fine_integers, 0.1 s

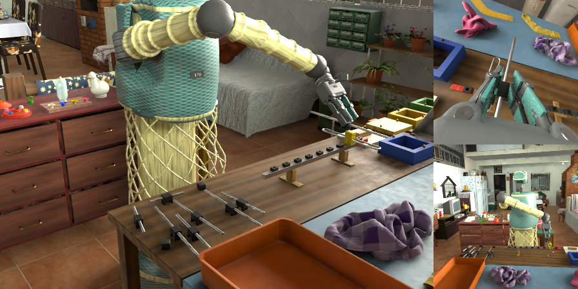R 707 332 176, 74 8 -66, 11 -99 1, 21. Base. Camera 1850 -865 706, -80 47 -37, 50 87 0
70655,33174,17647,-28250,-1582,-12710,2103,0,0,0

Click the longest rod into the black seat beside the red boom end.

69975,37862,17281,-28116,-1722,-12698,949,2,0,2
